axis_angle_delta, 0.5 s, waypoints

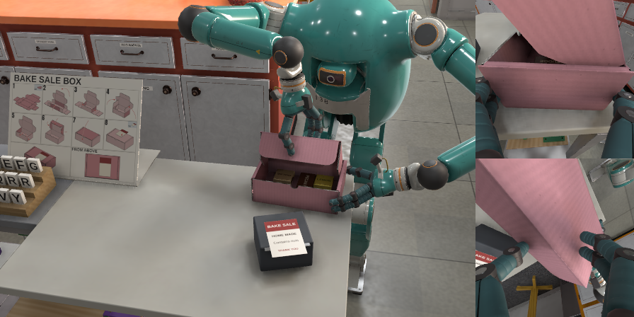R 489 -19 934, 2 18 -98, -90 43 6, 69, tips 0 -45 146, 12 42 147, -12 42 147. L 467 77 794, 5 -94 -34, -100 -5 -1, 126, tips 0 82 141, 12 -80 142, -12 -78 143. Base. Camera 1534 233 1600, -77 -32 -55, -35 93 -5

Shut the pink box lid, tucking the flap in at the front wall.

right position: 0.0 0.9 -3.9; rotation: 0.27 0.56 -0.78 22.7; gripper: 5.6; thumb: 0.0 0.2 0.0; index: 0.0 0.0 0.0; middle: 0.0 0.1 0.0
left position: 0.0 0.0 0.0; rotation: 0.28 -0.94 -0.20 0.2; thumb: 0.0 -1.4 0.6; index: 0.0 0.5 0.3; middle: 0.0 1.6 0.6
base: 0.0 0.0 0.0
